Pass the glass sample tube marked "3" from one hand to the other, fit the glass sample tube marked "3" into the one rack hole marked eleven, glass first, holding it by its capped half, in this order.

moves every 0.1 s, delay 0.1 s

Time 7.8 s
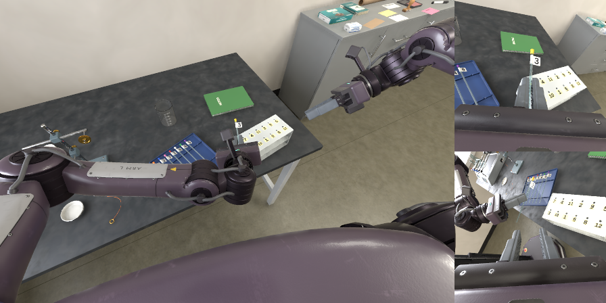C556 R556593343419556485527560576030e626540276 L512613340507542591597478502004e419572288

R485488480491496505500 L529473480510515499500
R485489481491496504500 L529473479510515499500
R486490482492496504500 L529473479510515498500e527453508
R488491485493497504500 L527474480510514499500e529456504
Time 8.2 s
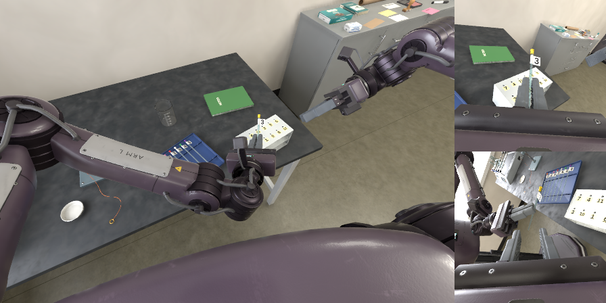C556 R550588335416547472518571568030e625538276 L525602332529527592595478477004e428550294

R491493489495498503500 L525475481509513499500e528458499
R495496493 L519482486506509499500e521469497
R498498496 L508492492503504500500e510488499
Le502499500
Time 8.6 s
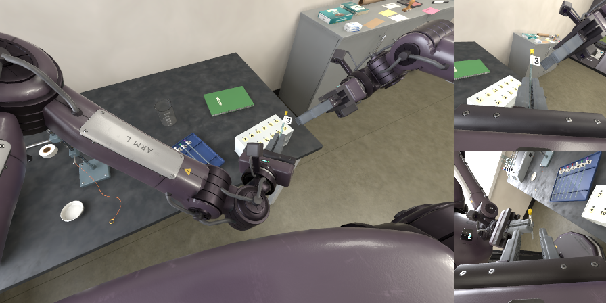C556 R546585331416541466512577563030e625539277 L536592324546516587588481457004e439532295

hold
hold
hold
R494500497
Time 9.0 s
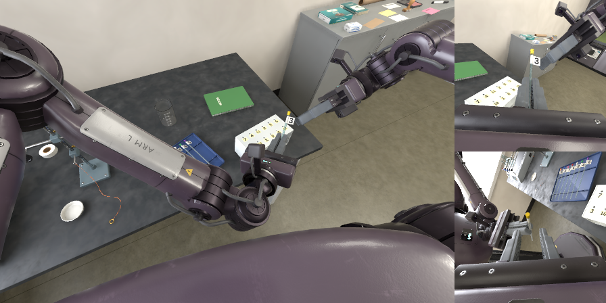C556 R546585330416541466513577563030e625539277 L537591324547515587588481456004e440531295

R487501497
R483502497
R483503497
R484502497
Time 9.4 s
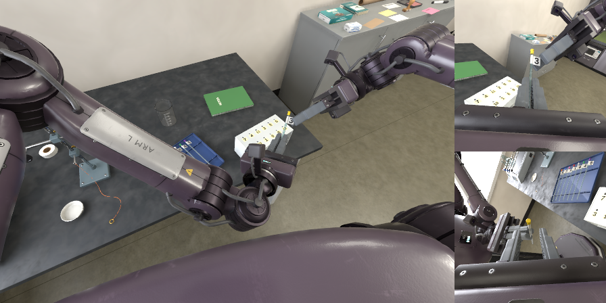C556 R541586330416541466512577563030e625539277 L537591324547515587588481456004e440532295

R486502497
R492501498
hold
hold
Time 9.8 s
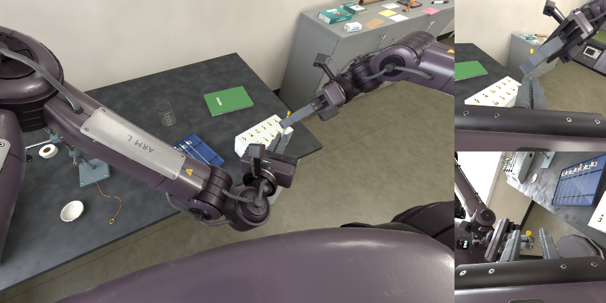C556 R536587330416542466512577563030e625539278 L537591324547515587588481456004e440532295

hold
hold
R499499498501500500470
hold
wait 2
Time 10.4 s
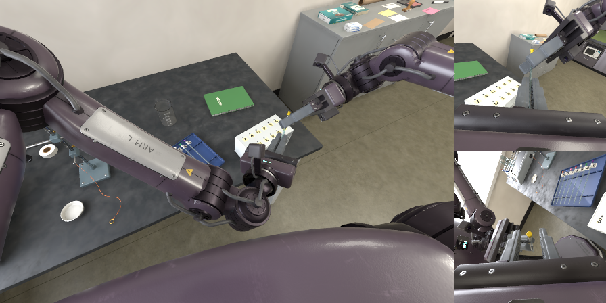C556 R536587330416542466512576563030e625539278 L537591324547515587588481456004e440532295

hold
hold
hold
hold
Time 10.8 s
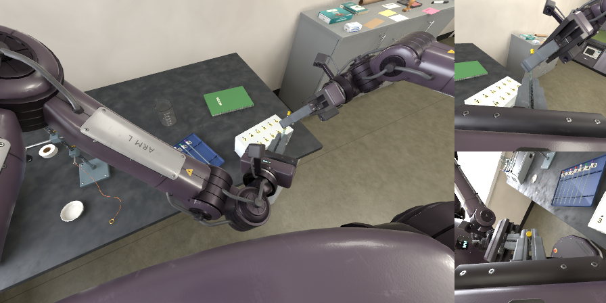C556 R536587330416541466512577563004e625539278 L537591324547515587588481456004e440531295

hold
hold
L499499499500500500540
hold
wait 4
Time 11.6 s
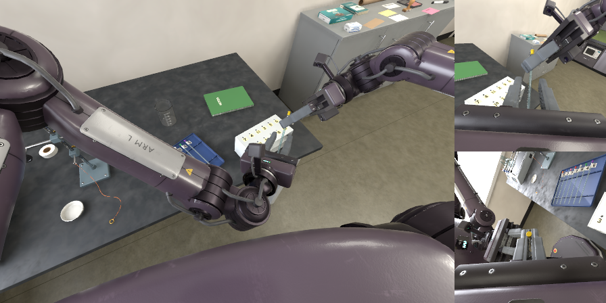C556 R536587330416542466512576563004e625539278 L537591324547515587588481456035e440532295

hold
hold
R498499503503501498500
R496500511508502496500
R495501517512502495500
